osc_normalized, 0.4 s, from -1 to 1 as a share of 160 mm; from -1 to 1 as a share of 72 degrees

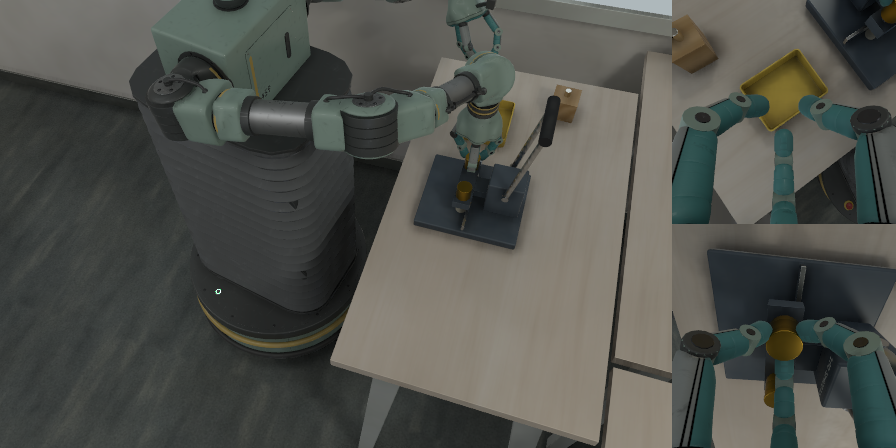R 512 114 101, 0 3 -100, 97 -24 -1, 25, tips 0 -20 146, 18 10 146, -18 11 146. L 429 342 166, 56 -28 -78, -1 -94 34, 30, tips 0 23 146, 20 -12 146, -20 -12 146. Base. Camera 747 -793 1163, -32 48 -82, 87 49 -5

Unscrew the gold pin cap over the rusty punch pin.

[0.003, -0.002, 0.059, 0.003, -0.005, -0.439, 0.56, 0.000, -0.129, 0.054, 0.155, 0.091, 0.085, -0.152, 0.084, 0.081, 0.000, 0.000, 0.000, 0.000, 0.000, 0.000, 0.58, 0.000, 0.000, 0.000, 0.000, 0.000, 0.000, 0.000, 0.000, 0.000, 0.000, 0.000, 0.000]
